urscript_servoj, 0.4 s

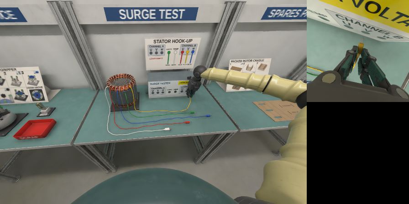R joints 103 58 71 100 89 73 -140, 797 -357 78, 18 1 -98, 4 -100 -1, 13. Torso joints 624. Camera 133 -6 628, 73 -4 -68, -6 -100 0
servoj([1.7932, 1.0052, 1.2410, 1.7462, 1.5509, 1.2691, -2.4381])
rq_move(226)
set_torso([0.624])

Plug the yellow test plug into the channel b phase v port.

servoj([1.7911, 0.9864, 1.2385, 1.7165, 1.5534, 1.2698, -2.4496])
rq_move(255)
